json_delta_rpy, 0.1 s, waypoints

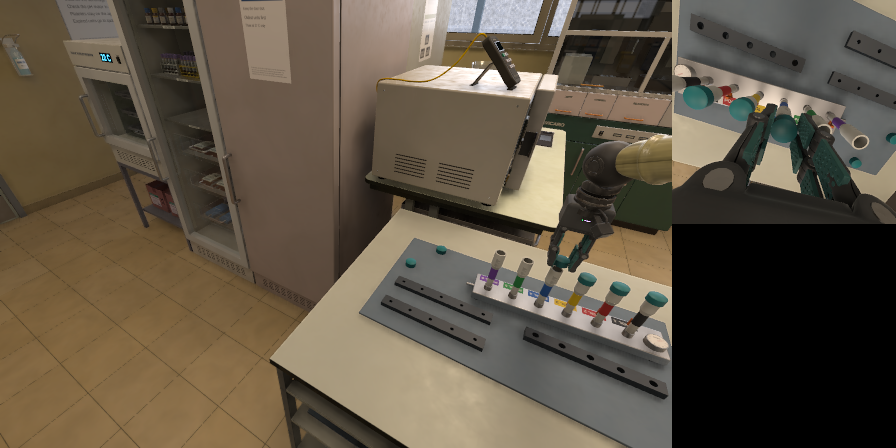R 762 -441 199, 0 -1 -100, 38 92 0, 29. Base. Camera 139 10 672, 82 11 -56, 13 -99 0

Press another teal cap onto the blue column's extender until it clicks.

{"arm": {"position": {"x": 0.9, "y": -0.3, "z": -7.2}, "rotation": {"roll": -0.1, "pitch": -0.3, "yaw": -0.3}, "grip": 0.17}, "base": {"forward": 0.5, "left": 0.0, "turn_left": 0.0}}
